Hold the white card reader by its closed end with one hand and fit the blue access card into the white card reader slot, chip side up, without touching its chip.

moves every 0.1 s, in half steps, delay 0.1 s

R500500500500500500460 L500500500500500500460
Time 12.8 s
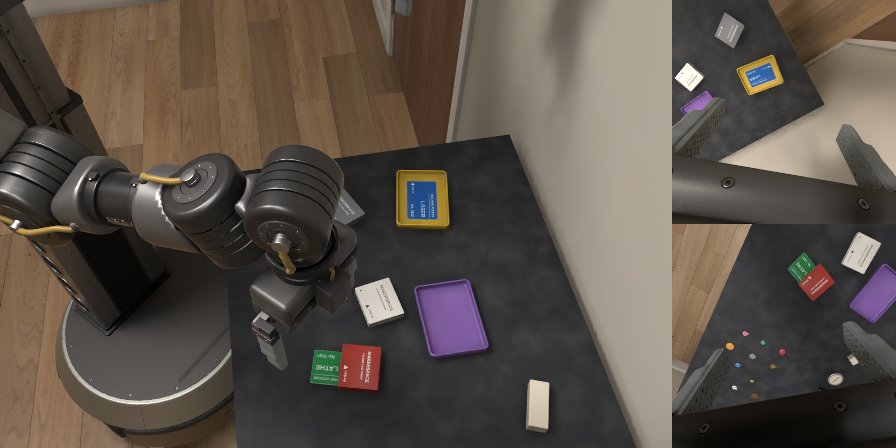C555 R486664330500600500559500581110e416633355 L524642448500600500559500581110e509560505

R498500498495506493460 L499508494500506500460
R495502497486514480460 L499520486500514500460e503500485
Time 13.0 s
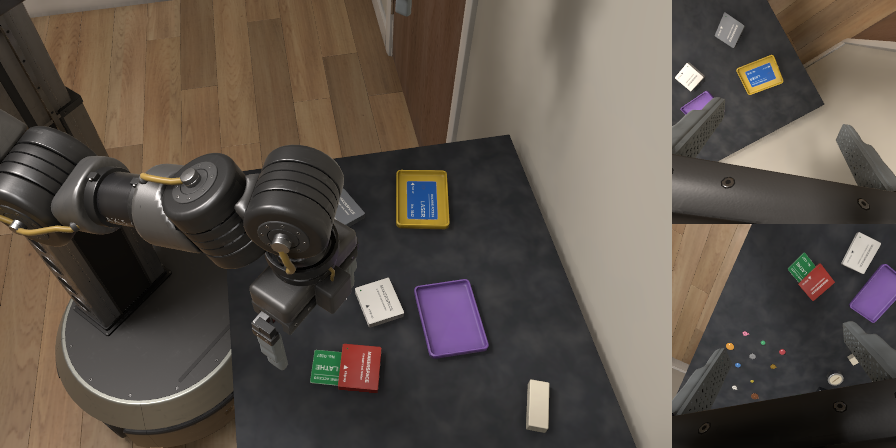C555 R486664330501600499560500580103e416633355 L524643448500600500560500580103e509561504

R491504494479524465460 L500536478500526500460e507506472
R486504492473532452460 L503548471500534500471
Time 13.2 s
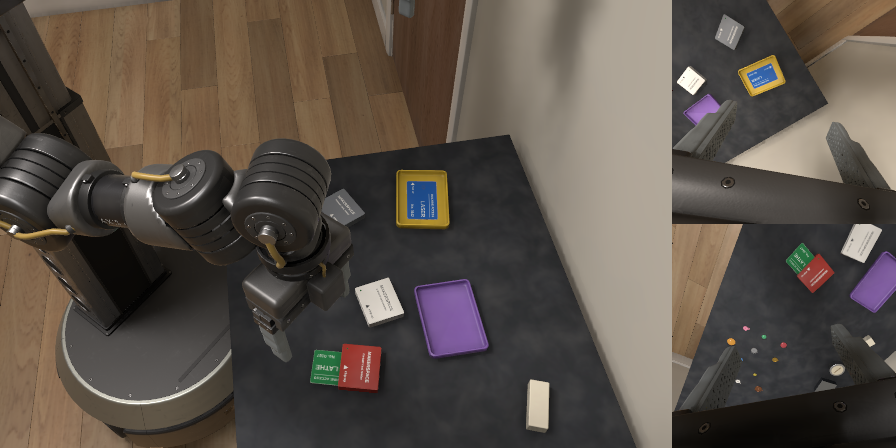C555 R485664329511599492565499576074e411640356 L524646446500600500566500575074e510561502

R479500498475536442460 L502556465500540500500
R473500507479536433462 L501560463500542500500
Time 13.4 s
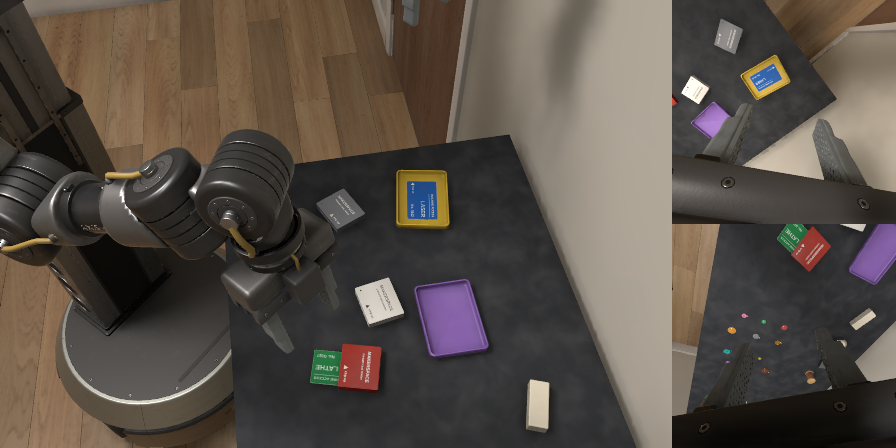C555 R483664329527594480573493568045e402649355 L525651443499600500575500566059e511563498

R463498521491530429500 L501558463500542498500
R454498535498524425500 L502558465500542498500
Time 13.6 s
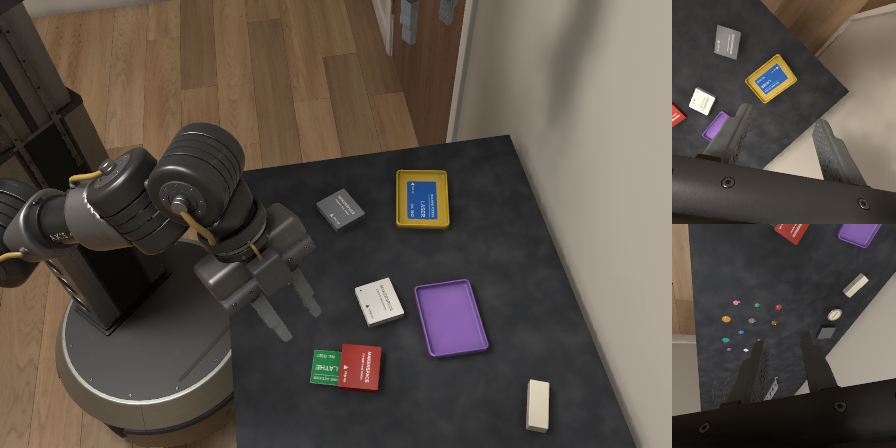C555 R480664330545585472577478560022e389657353 L525657439500600500584500555059e512566494

R448494547507516429500 L502554467500540500500
R447494551510510435500 L501548471500534500500
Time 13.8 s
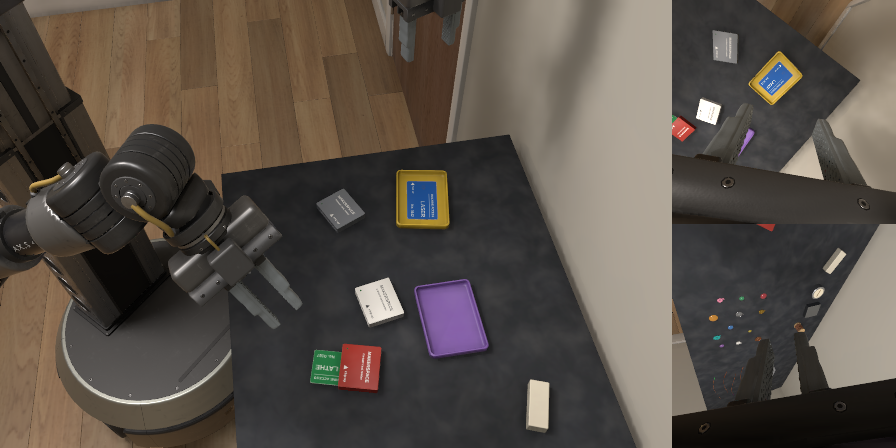C555 R475663335562572470573460555022e375664351 L525662436500600501590500543059e513569490

R449492554513506441500 L501542473498530500500
R440494560517502438500 L503544473498532498500e502518467
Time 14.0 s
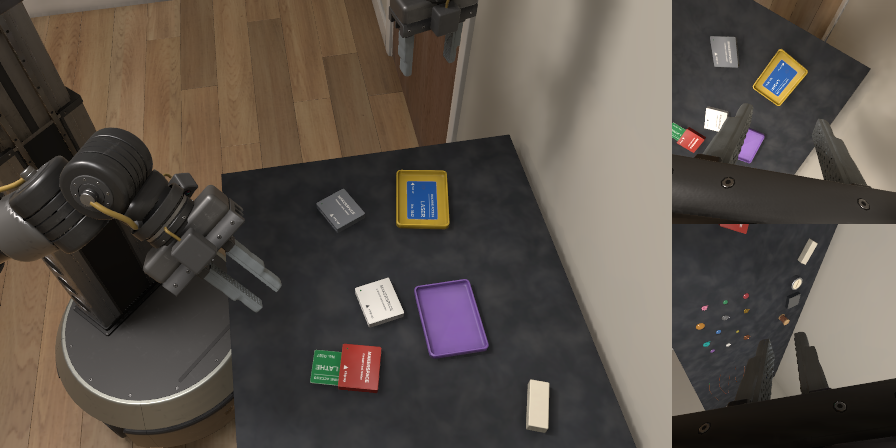C555 R472663338572563470567448552022e368665348 L525666434500600501593500536059e513570488

R426494573523498430500 L504552467500538500500
R416494581527496426500e345526533 L504556465500540500500
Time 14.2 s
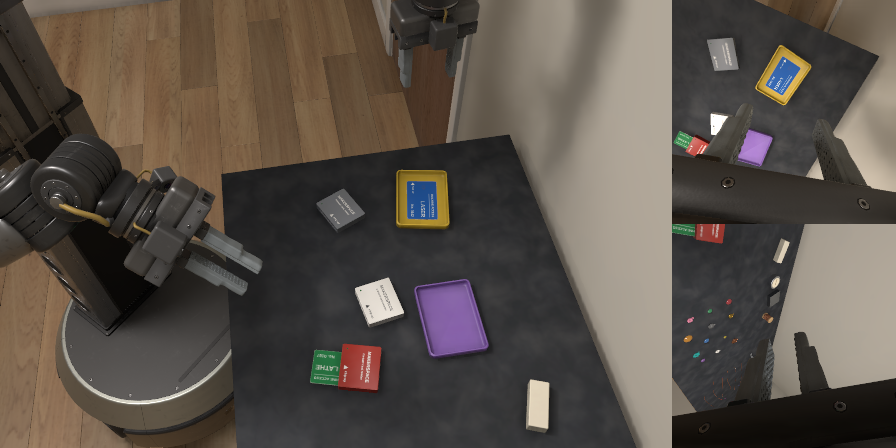C555 R464662346586544475551428547022e350665338 L526672430500600500598500522059e513573482

R410488582526494424500e346520547 L502558465500540500500
R418486572522494431500e371508539 L501550471498536498500
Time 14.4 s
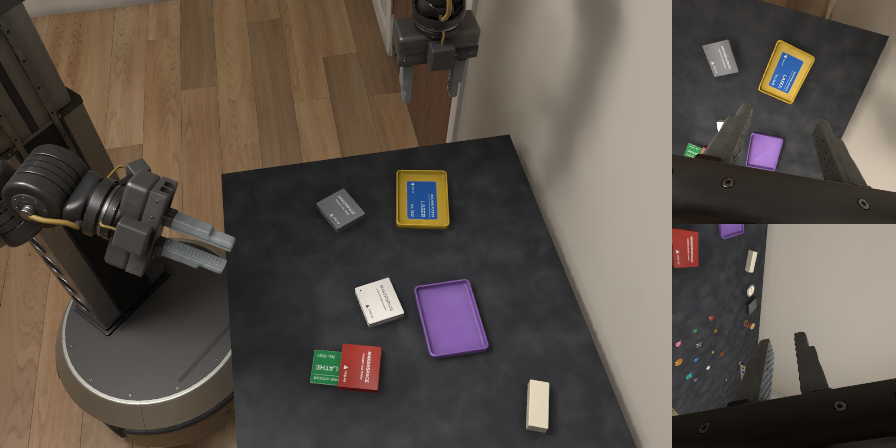C555 R456661354595524480531414541022e335667342 L526677427499600501600501509059e513576477

R433488557518494446500e406502532 L500540478500530498500
R462494534510496466500e447498520 L503524485500518498500
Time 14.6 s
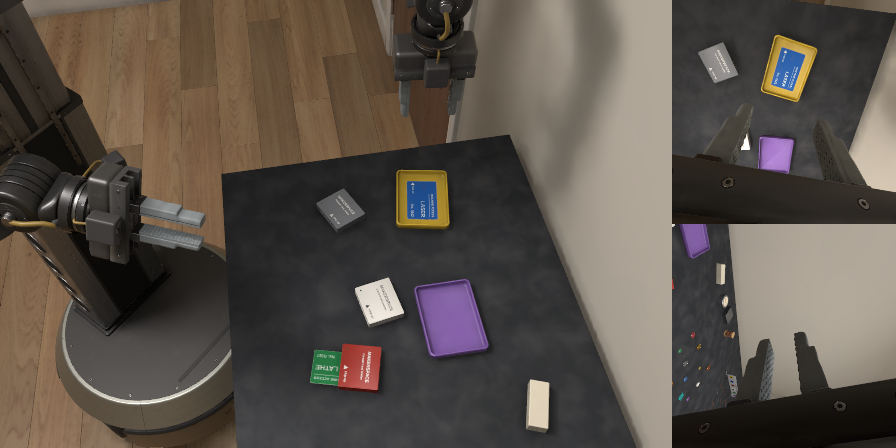C555 R449659360598507482513407535022e325667346 L526681424500600500600500498059e513579474

R485498515e475498509 L502514491500508500500
Re494500501
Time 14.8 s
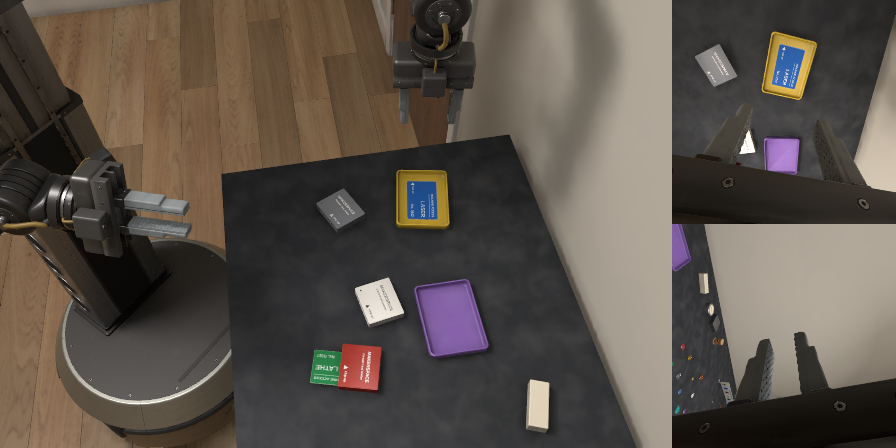C555 R447659362599501483506406534022e322667347 L526683423500600500600500494059e513579473

R500500500
R500500500500500500500
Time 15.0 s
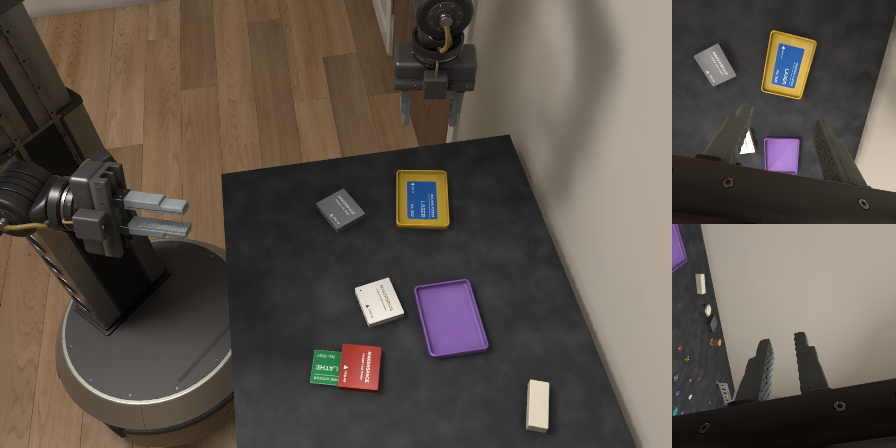C555 R447659362599500483506406534022e322667347 L526683423500600500600500494059e513580473

hold
R500500500
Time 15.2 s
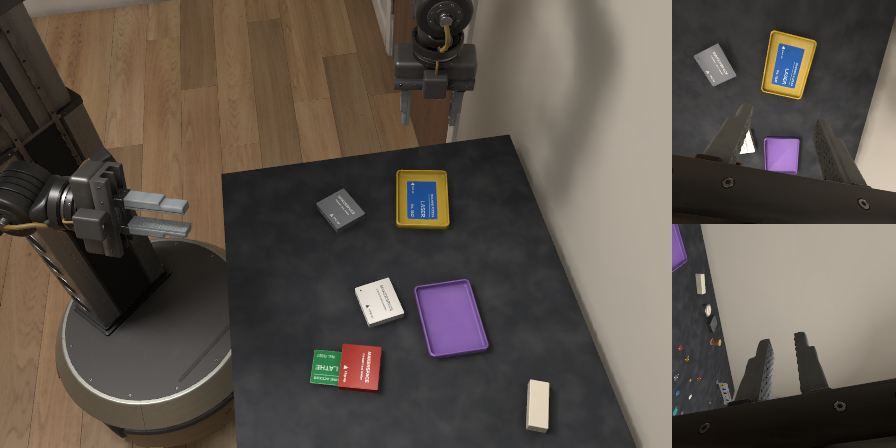C555 R447659362599500483506406534022e322667347 L526683423500600500600500494059e513580473

R500504500 L500502500
R500514500e498512500 L500512500e500510500
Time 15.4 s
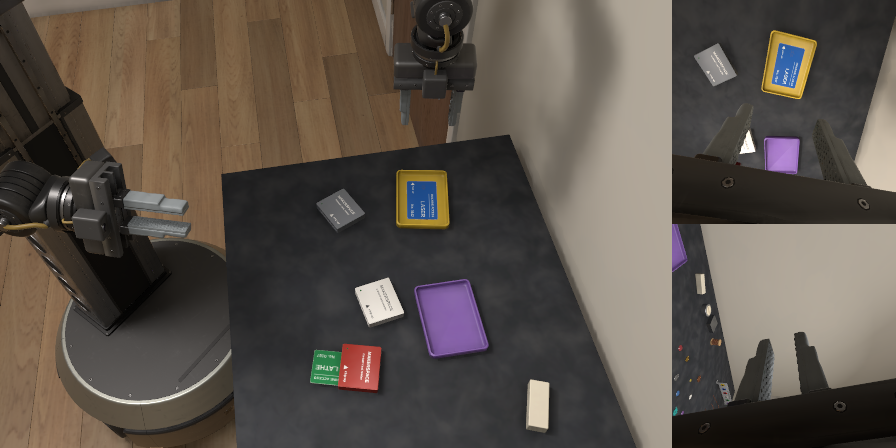C555 R447659362599500483506406534022e322667347 L526683423500600500600500495059e513580473

R500526500e498526498 L500526502e500524500
R500540500e500540498 L500540502e500540500
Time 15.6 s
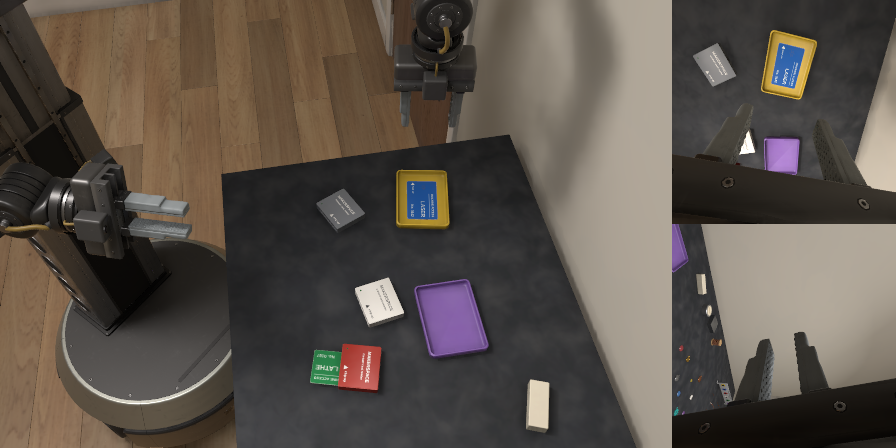C555 R447662362599500484506406534022e322669347 L526685424500600500600500495059e513582473

R500550500e498546500 L500550500e500548500
R500558500e498548500 L500556498e500554498
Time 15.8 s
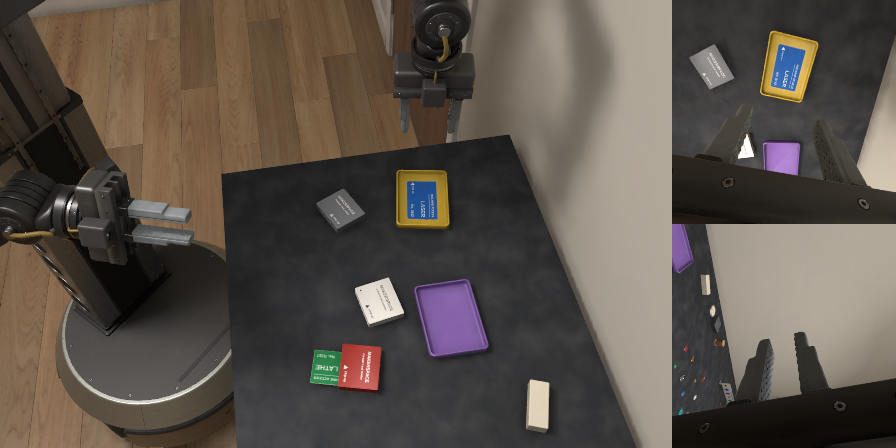C555 R447666362599500484506406534022e322673347 L526690424500600500600500495059e513586473

R500558500e498548500 L500556500e500554498
R500546500e500546500 L500548500e500548500
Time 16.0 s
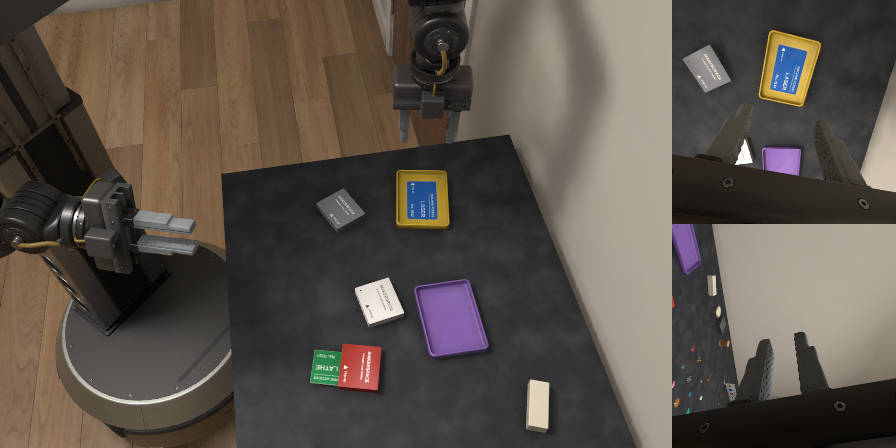C555 R447671362599500484506406534022e322676347 L526694423500600500600500495059e513589473

R500544500e498546500 L498546500e500546502
R500544500e498546500 L498544500e500546500
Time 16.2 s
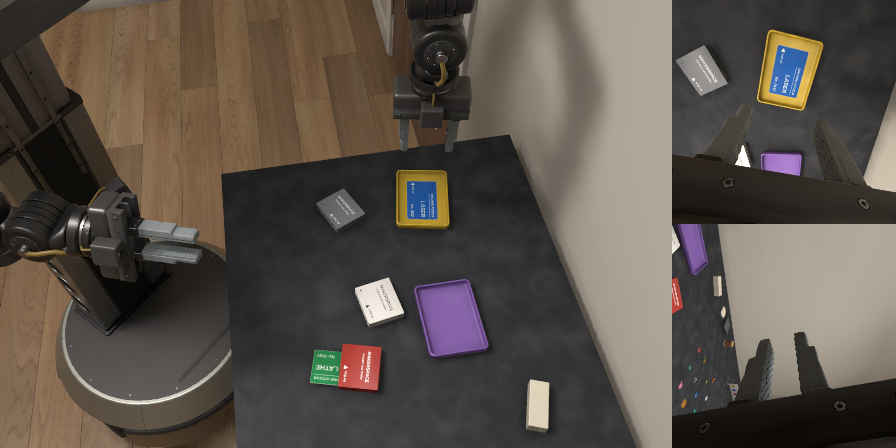C555 R447676362599500484506406534022e322682347 L526700423500600500600500495059e513596473

R500544500e500546500 L500544500e500544500
R500546500e500546498 L500546500e500546500
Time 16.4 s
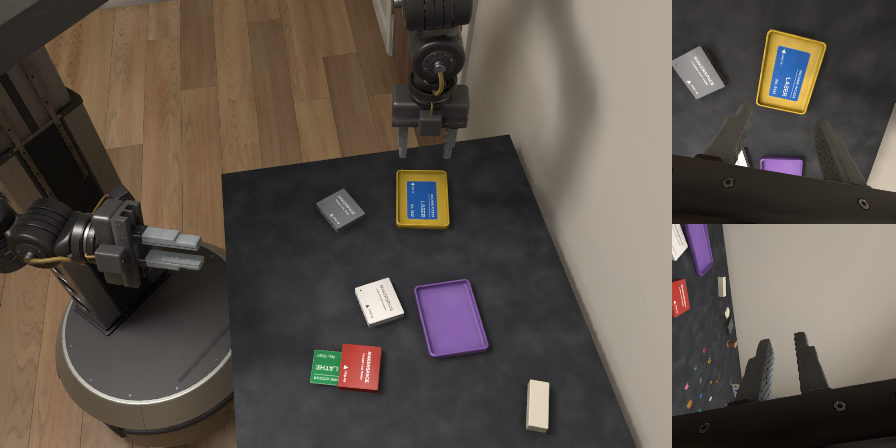C555 R447681362599500484506406534022e322686347 L526704424500600500600500495059e513600473

R500546500e500546498 L500548500e500546500
R500544500e498546498 L500544500e500544502
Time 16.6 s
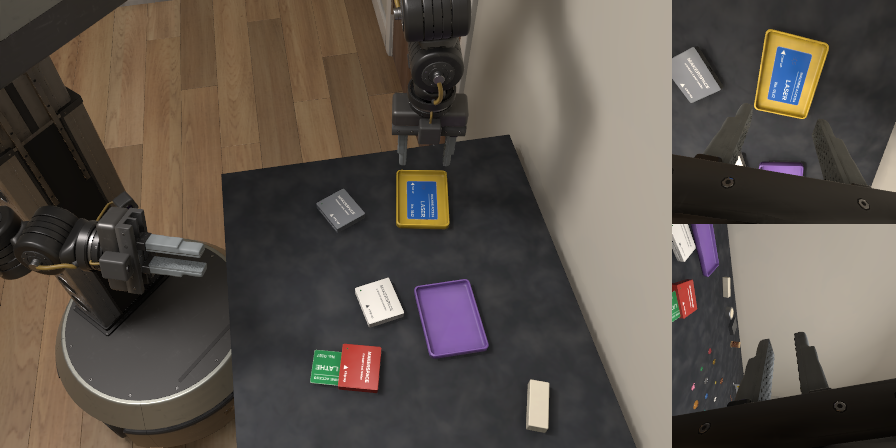C555 R447684362599500484506406534022e322689347 L526707423500600500600500495059e513602473

R500544500e498546500 L500544500e500544502
R500542500e498546500 L500542500e500544502
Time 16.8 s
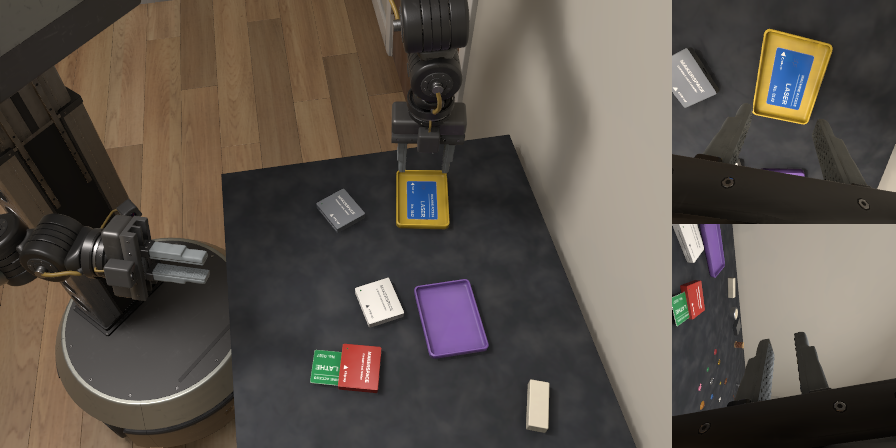C555 R447689362599500484506406534022e322695347 L526713423500600500600500495059e513609473

R500546500e498546500 L500544500e500546500
R500546500e500546498 L500546500e500546500
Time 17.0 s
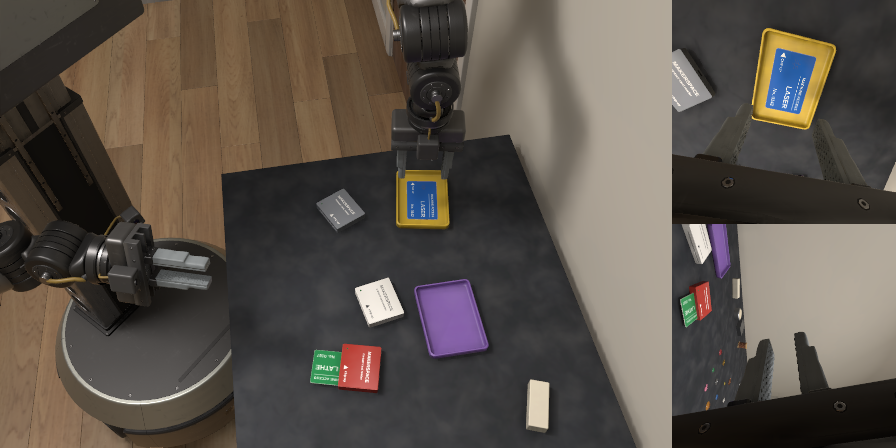C555 R447692362599500484506406534022e322697347 L526716423500600500600500495059e513611473

R500546500e500546498 L500546500e500546500
R500544500e500546498 L500546500e500546500
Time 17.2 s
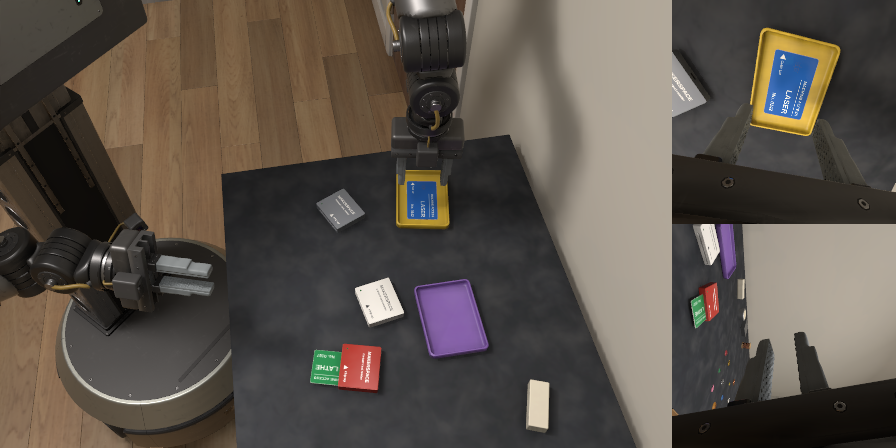C555 R447698362599500484506406534022e322704347 L526721423500600500600500495059e513618473

R498540500e500546500 L500540500e500542502
R498530500e500544498 L500530500e501534504
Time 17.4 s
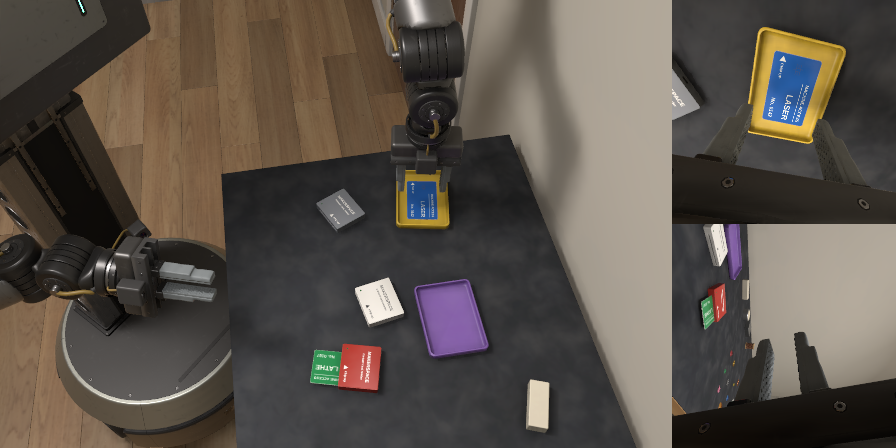C555 R447702362599500484506406534022e322708347 L526726423500600500600500495059e513622473

R500518500e500528498 L500516500
R500506500
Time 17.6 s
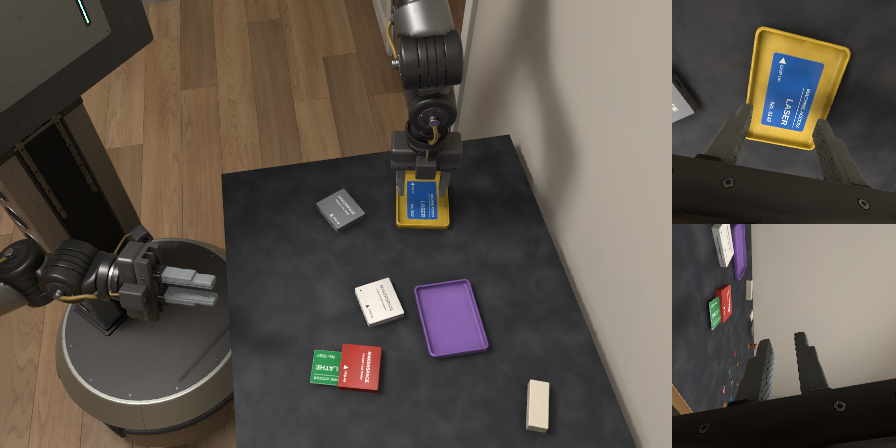C555 R447704362599500484506406534022e322711347 L526727423500600500600500495059e513623473

hold
hold
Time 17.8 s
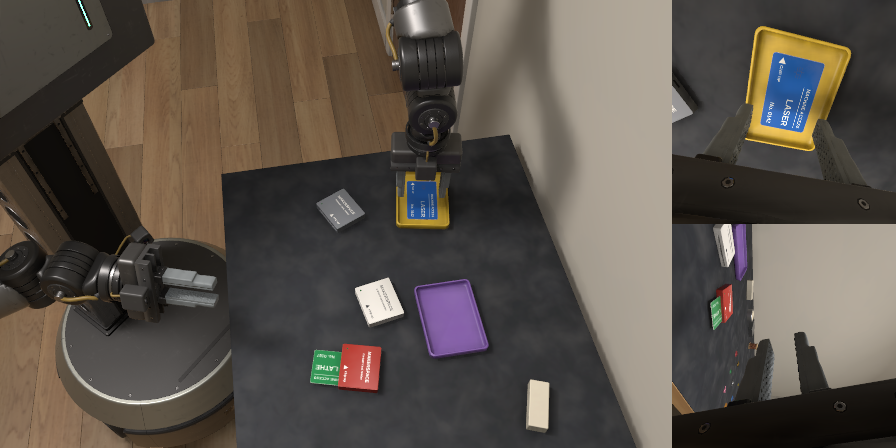C555 R447704362599500484506406534022e322712347 L526727423500600500600500495059e513624473

hold
L500504500
L502518500
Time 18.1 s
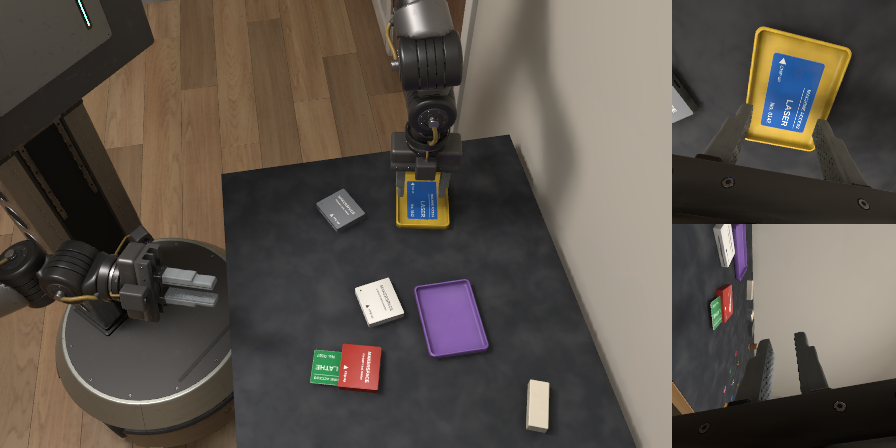C555 R447704362599500483506406534022e322712347 L526728423500600500600500495059e513624473

L506534501
L506542501
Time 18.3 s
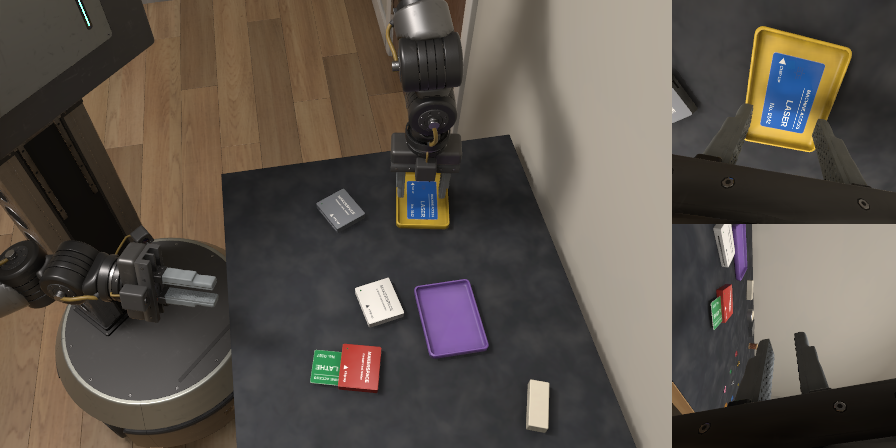C555 R447704362599500483506406534022e322712347 L526729423500600500600500495059e513625473

L504538501
L500528498
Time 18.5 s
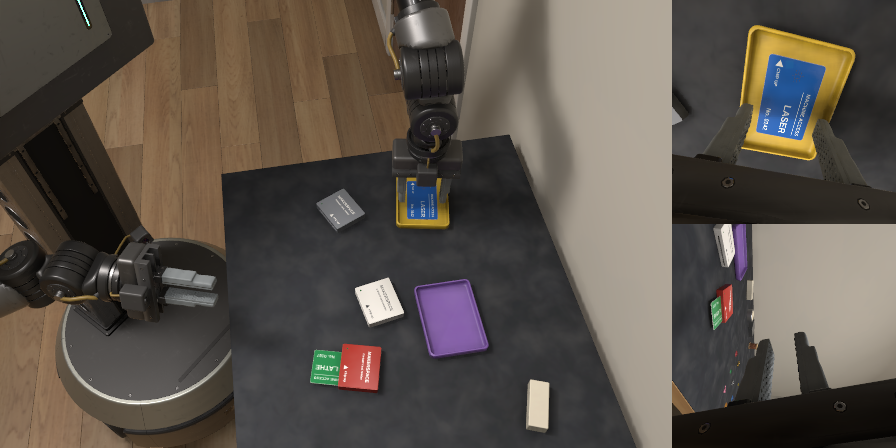C555 R447704362599500483506406534022e322712347 L527734424500600500600500495059e512629471

L498520500
L500510500
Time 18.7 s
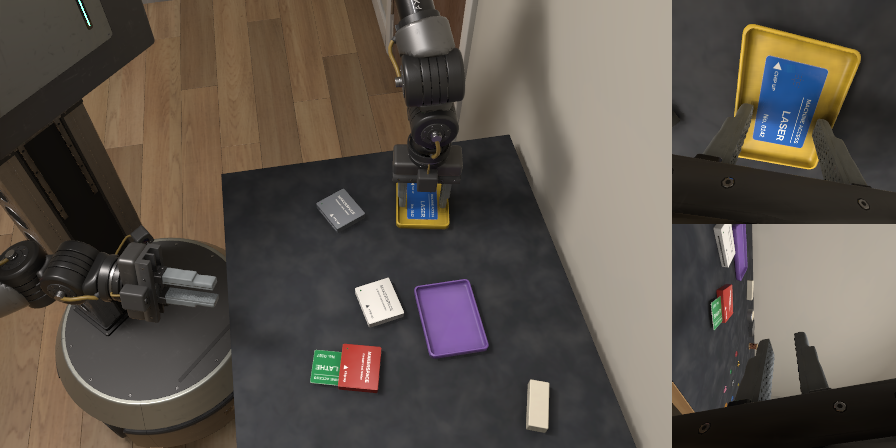C555 R447704362599500483506406534022e322712347 L527736424500600500600500495059e512630471

hold
hold
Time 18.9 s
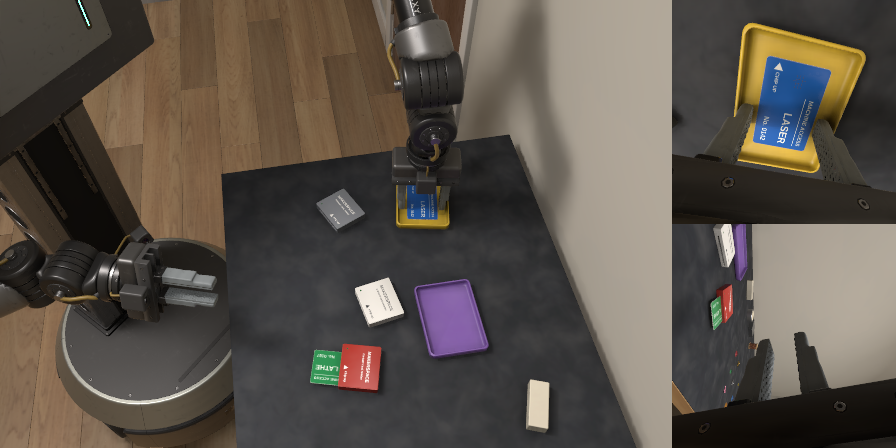C555 R447704362599500483506406534022e322712347 L527737423500600500600500495059e512631471

hold
L500504500500500500490
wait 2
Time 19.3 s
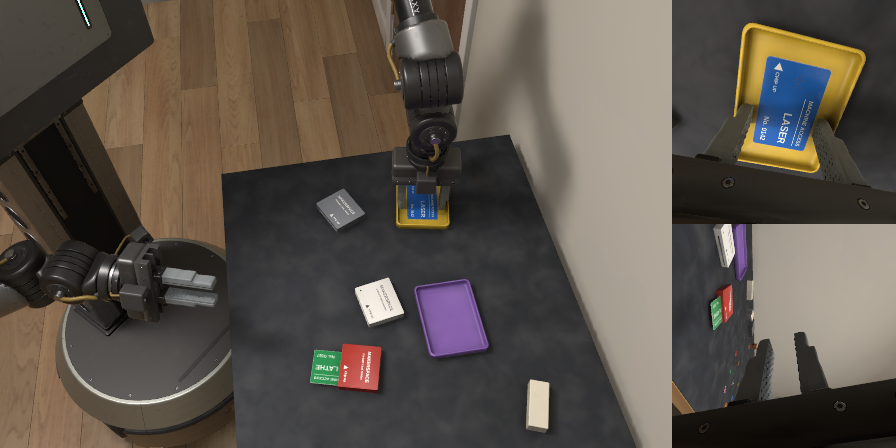C555 R447704362599500483506406534022e322712347 L527737423500600500600500495059e512631471

hold
hold
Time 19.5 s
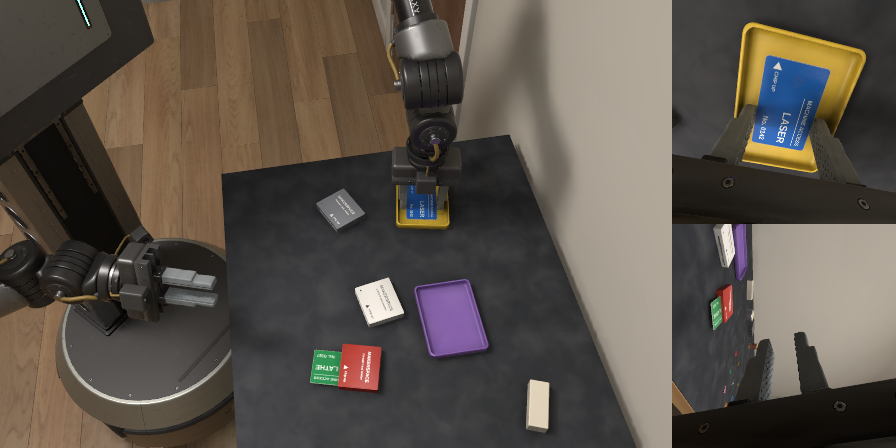C555 R447704362599500483506406534022e322712347 L527737423500600500600500495053e512631471

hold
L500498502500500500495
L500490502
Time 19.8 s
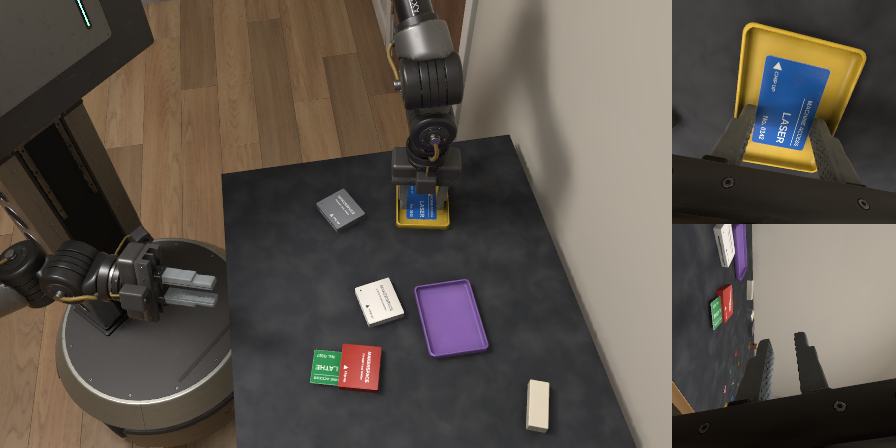C555 R447704362599500483506406534022e322712347 L527737423500600500600500495053e512631471

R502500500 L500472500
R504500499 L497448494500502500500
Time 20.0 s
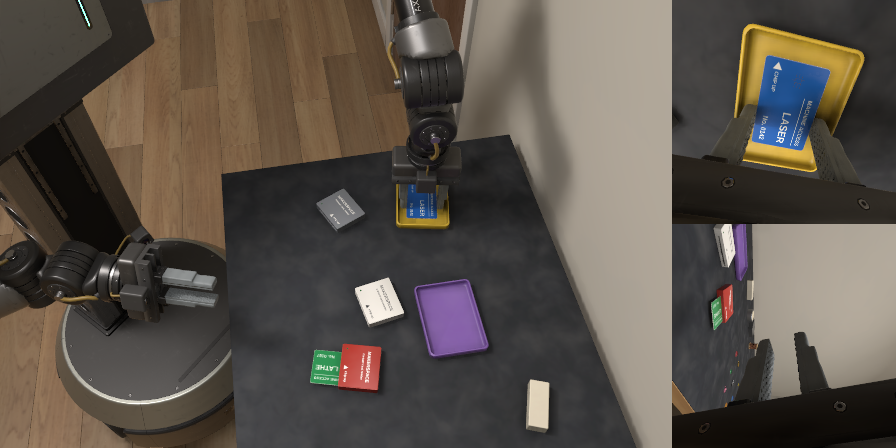C555 R447704362599500483506406534022e322712347 L527735424500600500600500495053e512629472

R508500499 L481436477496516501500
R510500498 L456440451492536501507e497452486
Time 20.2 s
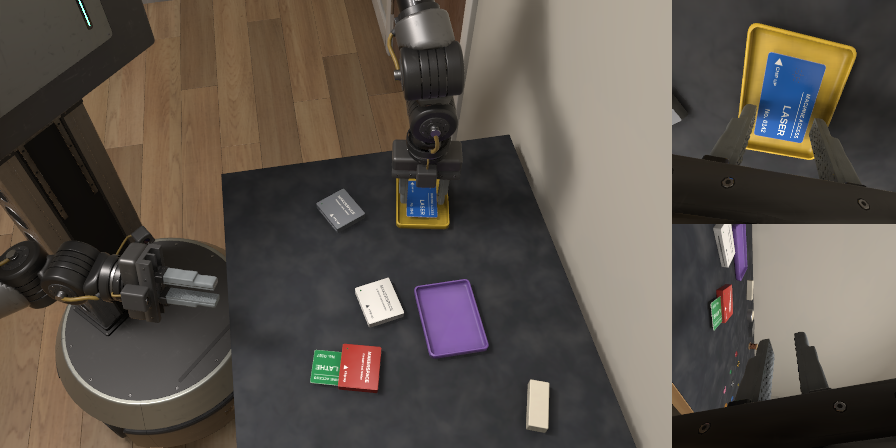C555 R447704362599500483506406534022e322712347 L526730423500600500600500493053e513628472

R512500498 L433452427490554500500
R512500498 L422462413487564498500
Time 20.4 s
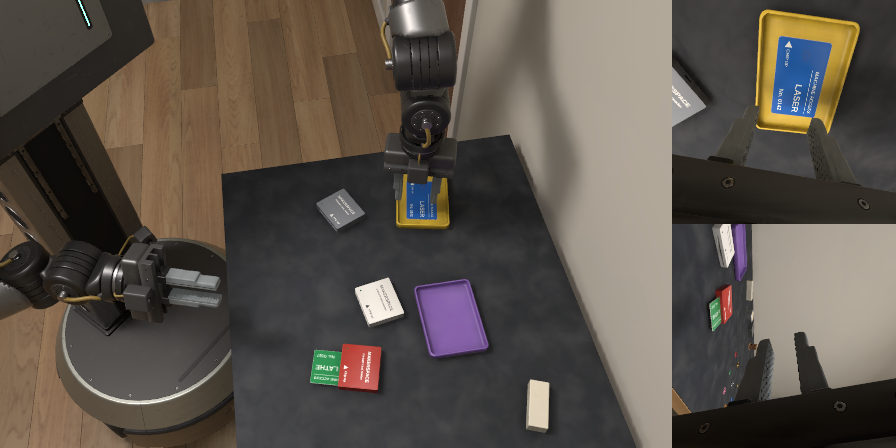C555 R448704362599500484506406534022e323712347 L522725418500600496598500480049e513623472

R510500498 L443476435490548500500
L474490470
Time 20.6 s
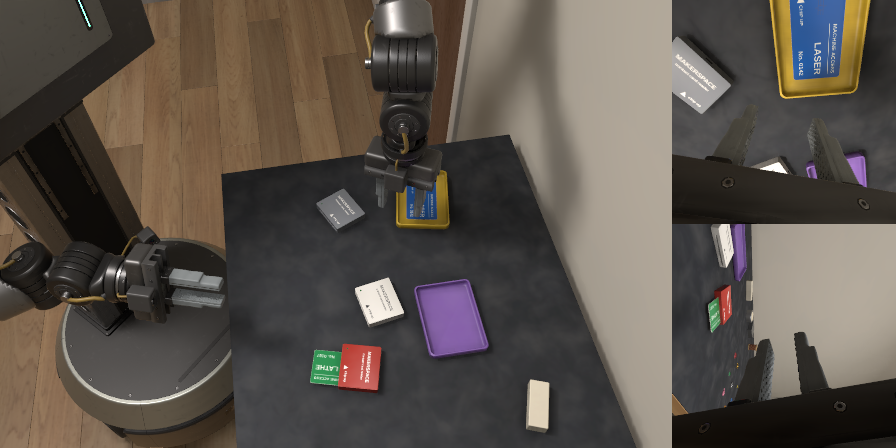C555 R450704362599500483506406534022e325713347 L514721409499600493591498460050e512620468

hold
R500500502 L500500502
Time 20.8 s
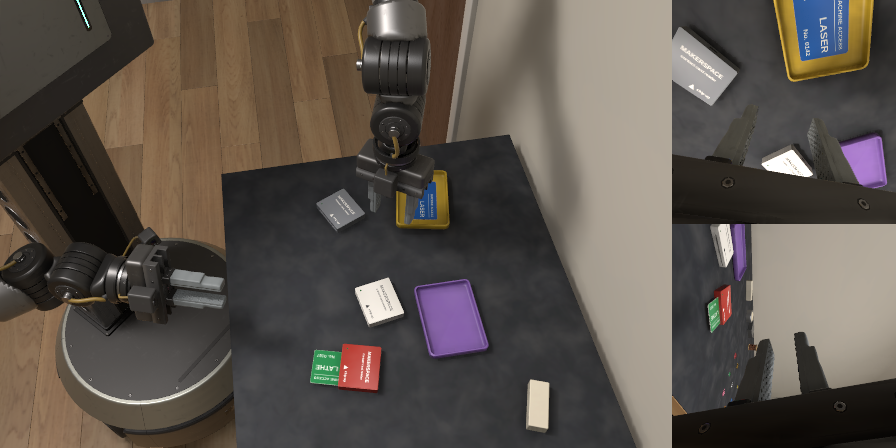C555 R450704362599500483506406534022e325713347 L513721408498600492589498455050e511619466

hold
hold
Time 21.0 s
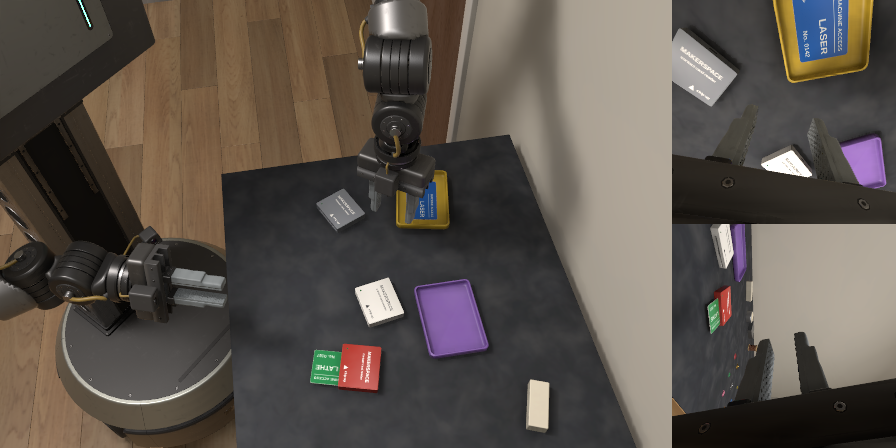C555 R450704362599500484506406534022e325713347 L513721408498600491589498455050e511619466

L515508515502488500510
L533518536506474501500
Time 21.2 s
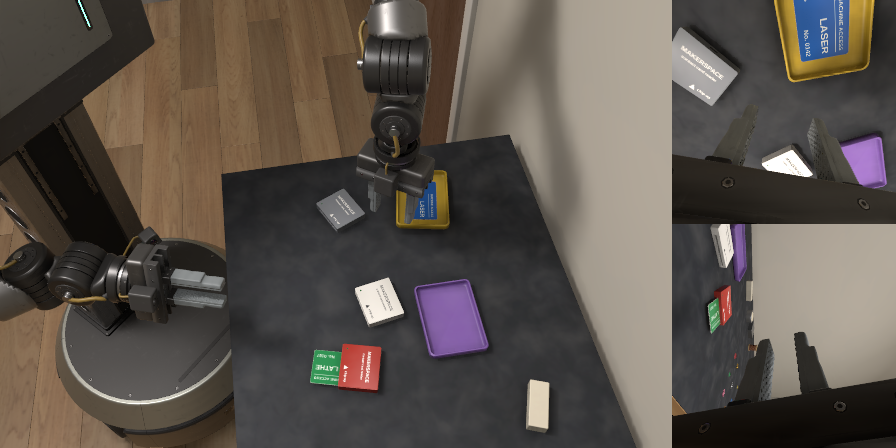C555 R450704362599500484506406534022e325713347 L512721408498600492590498456050e511619466

L552530561510456500500
L560534570510450500500
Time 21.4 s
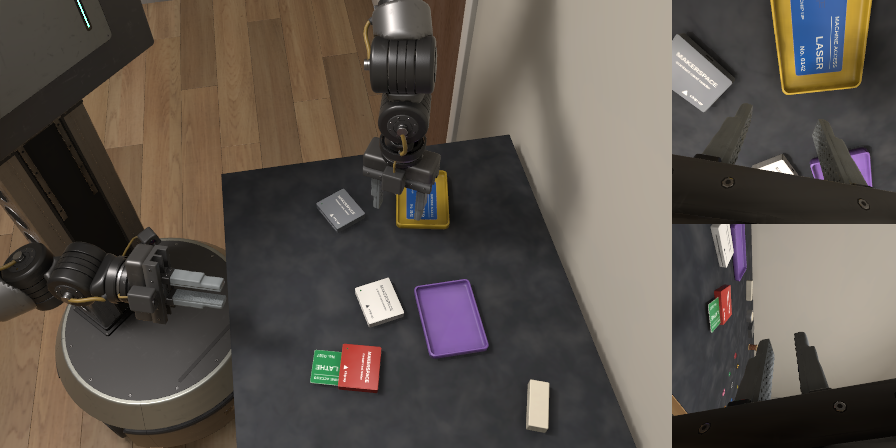C555 R450704362599500483506406534022e325713347 L516723412499600494594499465060e512621468

L555532565510454500500
L542524549508464500500
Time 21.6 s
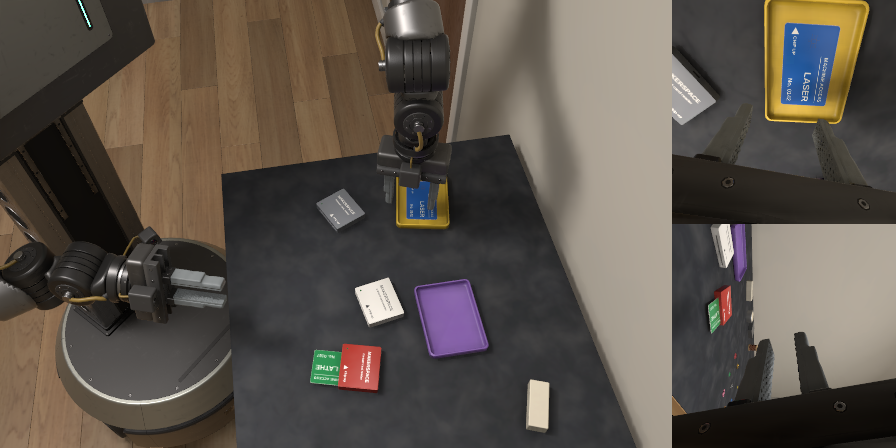C555 R450704362599500484506406534022e325713347 L522726419500600497598500482060e512623471

L521514527506480499500
hold
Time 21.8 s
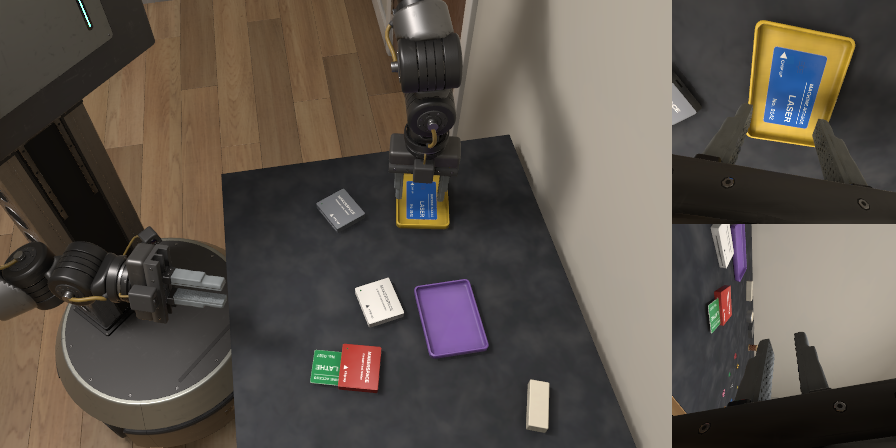C555 R450704362599500483506406534022e325713347 L526728423500600500600500493060e513626473

hold
L500500500500500500500
